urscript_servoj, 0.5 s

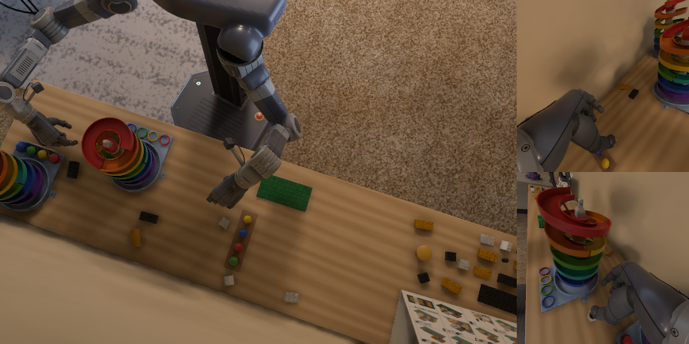R joints 51 65 -63 73 96 -89 -32, 505 -209 933, -31 21 -93, 57 82 0, 28, tips 15 17 125, 15 77 125, 6 44 74, -10 40 66, -21 39 60. L joints 69 45 -35 107 68 -102 -5, 433 327 1000, 2 -27 -96, -97 24 -9, 31, tips 15 -15 125, 14 -79 125, 6 -44 74, -10 -40 66, -21 -39 60. Torso joints 548. Base. Camera 558 540 2250, -18 -11 -98, -50 87 0
servoj([0.8837, 1.1281, -1.1057, 1.2708, 1.6738, -1.5452, -0.5499]) # right
rq_move(180) # right
set_thumb([0.015, 0.017, 0.125]) # right
set_index([0.015, 0.077, 0.125]) # right
set_middle([0.006, 0.044, 0.074]) # right
set_ring([-0.010, 0.040, 0.066]) # right
set_little([-0.021, 0.039, 0.060]) # right
servoj([1.2106, 0.7926, -0.6107, 1.8740, 1.1909, -1.7880, -0.0813]) # left
rq_move(171) # left
set_thumb([0.015, -0.015, 0.125]) # left
set_index([0.014, -0.079, 0.125]) # left
set_middle([0.006, -0.044, 0.074]) # left
set_ring([-0.010, -0.040, 0.066]) # left
set_little([-0.021, -0.039, 0.060]) # left
set_torso([0.548])
set_base([0.000, 0.000, 0.0000])

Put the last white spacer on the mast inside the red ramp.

servoj([1.0026, 0.8957, -1.1884, 1.2306, 1.5080, -1.3109, -0.4720]) # right
set_index([0.015, 0.076, 0.125]) # right
set_middle([0.006, 0.043, 0.073]) # right
servoj([1.2098, 0.7945, -0.6103, 1.8731, 1.1917, -1.7884, -0.0798]) # left
set_middle([0.006, -0.043, 0.073]) # left
set_ring([-0.010, -0.040, 0.065]) # left
set_little([-0.021, -0.039, 0.059]) # left
